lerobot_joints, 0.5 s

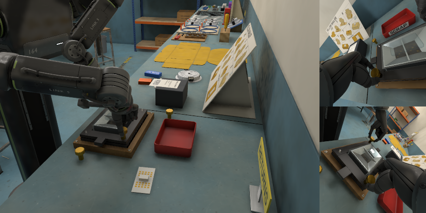R joints 86 33 -100 68 129 -74 -90, 541 -126 75, 1 0 -100, -44 90 0, 10, tips 11 24 104, 13 57 106, 6 37 53, -8 35 47, -18 35 43. L joints 115 -4 -126 120 82 -81 162, 380 14 75, 0 -1 -100, -74 -67 1, 11, tips 12 -23 104, 13 -56 106, 6 -38 53, -8 -35 47, -18 -35 43. Torso joints 660. Base. Camera 929 -600 473, -43 77 -47, 87 49 -1
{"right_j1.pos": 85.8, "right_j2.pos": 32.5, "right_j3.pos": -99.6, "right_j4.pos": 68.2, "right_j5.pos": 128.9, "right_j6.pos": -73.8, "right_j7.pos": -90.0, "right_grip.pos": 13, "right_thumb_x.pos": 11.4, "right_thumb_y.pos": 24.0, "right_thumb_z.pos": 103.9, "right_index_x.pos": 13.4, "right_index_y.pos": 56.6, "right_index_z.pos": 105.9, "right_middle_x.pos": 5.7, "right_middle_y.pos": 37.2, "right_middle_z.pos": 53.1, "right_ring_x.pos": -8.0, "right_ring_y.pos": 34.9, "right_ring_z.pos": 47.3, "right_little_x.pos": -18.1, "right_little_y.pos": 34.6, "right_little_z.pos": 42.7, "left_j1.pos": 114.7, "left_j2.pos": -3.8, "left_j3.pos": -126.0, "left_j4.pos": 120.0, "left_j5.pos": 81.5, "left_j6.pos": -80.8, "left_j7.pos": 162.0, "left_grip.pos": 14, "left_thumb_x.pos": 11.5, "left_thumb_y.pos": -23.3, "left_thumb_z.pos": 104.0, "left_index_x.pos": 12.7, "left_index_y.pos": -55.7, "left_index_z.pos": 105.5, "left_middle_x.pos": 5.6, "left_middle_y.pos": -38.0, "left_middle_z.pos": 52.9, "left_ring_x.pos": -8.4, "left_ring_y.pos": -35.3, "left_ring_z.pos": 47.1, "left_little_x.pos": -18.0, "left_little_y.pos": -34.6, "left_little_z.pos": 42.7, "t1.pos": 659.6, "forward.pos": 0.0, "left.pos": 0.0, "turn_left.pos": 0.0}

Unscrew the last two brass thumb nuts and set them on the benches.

{"right_j1.pos": 86.7, "right_j2.pos": 30.8, "right_j3.pos": -101.4, "right_j4.pos": 65.5, "right_j5.pos": 130.9, "right_j6.pos": -76.7, "right_j7.pos": -94.7, "right_grip.pos": 0, "right_thumb_x.pos": 13.4, "right_thumb_y.pos": 34.1, "right_thumb_z.pos": 100.9, "right_index_x.pos": 15.7, "right_index_y.pos": 38.8, "right_index_z.pos": 100.2, "right_middle_x.pos": 5.7, "right_middle_y.pos": 36.8, "right_middle_z.pos": 53.4, "right_ring_x.pos": -9.0, "right_ring_y.pos": 35.9, "right_ring_z.pos": 46.3, "right_little_x.pos": -17.9, "right_little_y.pos": 34.7, "right_little_z.pos": 42.7, "left_j1.pos": 115.0, "left_j2.pos": -5.6, "left_j3.pos": -126.0, "left_j4.pos": 117.1, "left_j5.pos": 85.8, "left_j6.pos": -80.8, "left_j7.pos": 163.8, "left_grip.pos": 0, "left_thumb_x.pos": 18.3, "left_thumb_y.pos": -35.9, "left_thumb_z.pos": 100.6, "left_index_x.pos": 14.8, "left_index_y.pos": -40.2, "left_index_z.pos": 100.7, "left_middle_x.pos": 5.5, "left_middle_y.pos": -37.5, "left_middle_z.pos": 53.6, "left_ring_x.pos": -8.4, "left_ring_y.pos": -35.1, "left_ring_z.pos": 47.2, "left_little_x.pos": -17.4, "left_little_y.pos": -33.8, "left_little_z.pos": 43.4, "t1.pos": 660.0, "forward.pos": 0.3, "left.pos": 0.0, "turn_left.pos": 0.0}
